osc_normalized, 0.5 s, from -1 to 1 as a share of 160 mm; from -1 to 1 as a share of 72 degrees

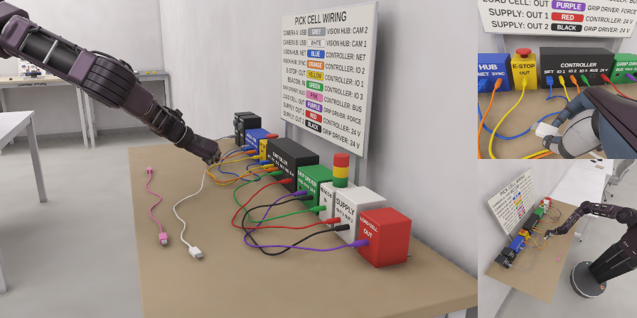R 491 -449 64, 57 15 -81, 26 -97 0, 5, tips 14 28 104, 13 53 105, 5 38 53, -8 36 47, -18 35 43. Base. Camera -453 -1063 417, 84 46 -30, 48 -88 -2

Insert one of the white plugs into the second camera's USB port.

[0.000, 0.002, 0.001, 0.000, 0.000, 0.000, 1.00, 0.000, 0.000, 0.000, 0.000, 0.000, 0.000, 0.000, 0.000, 0.000, 0.000, 0.000, 0.000, 0.000, 0.000, 0.000, 0.212, 0.256, -0.043]
